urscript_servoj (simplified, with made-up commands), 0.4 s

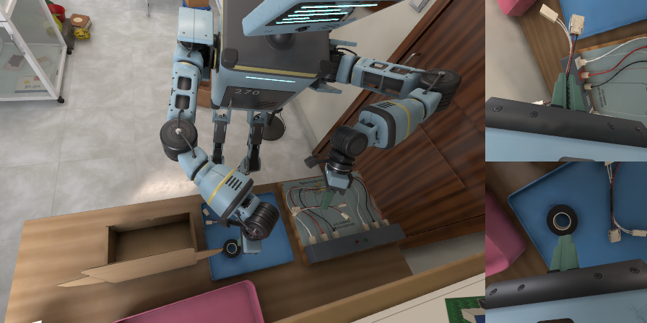R joints 107 10 -89 61 76 -87 -38, 621 -84 78, 7 -9 -99, -100 2 -7, 0. L joints 147 36 -118 115 -104 62 -30, 554 149 244, 54 -4 -84, -77 39 -51, 3. Torso joints 415. Base. Camera 772 -244 860, -50 21 -84, 8 98 19
right: servoj([1.8621, 0.1788, -1.5551, 1.0560, 1.3316, -1.5125, -0.6554])
right: rq_move(255)
left: servoj([2.5645, 0.6261, -2.0661, 2.0079, -1.8230, 1.0809, -0.5246])
left: rq_move(248)
set_torso([0.415])
set_base([0.000, 0.000, 0.0000])

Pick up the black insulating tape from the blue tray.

right: servoj([1.7954, 0.2181, -1.5112, 0.9778, 1.3732, -1.4477, -0.7774])
right: rq_move(254)
left: servoj([2.5648, 0.6267, -2.0661, 2.0087, -1.8235, 1.0811, -0.5242])
left: rq_move(255)
